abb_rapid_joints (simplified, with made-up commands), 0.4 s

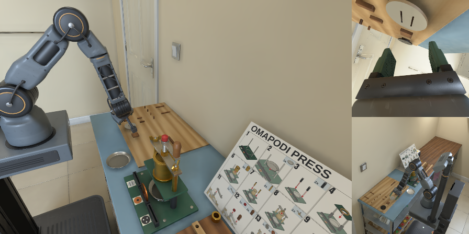R joints 6 37 128 85 47 -18, 433 100 67, 18 71 -67, -86 -21 -46, 68. Torso joints 539. Base. Camera 251 -761 557, 44 75 -49, 88 -48 5
MoveAbsJ [5.9,37.4,127.7,84.7,47.1,-18.4], v10, fine, tool0;
g_MoveTo 67.7;
Set_torso [539.4];
Set_base [0.0,0.0,0.0];

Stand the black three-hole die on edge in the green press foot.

MoveAbsJ [-9.3,44.7,114.1,81.3,49.4,22.4], v300, fine, tool0;
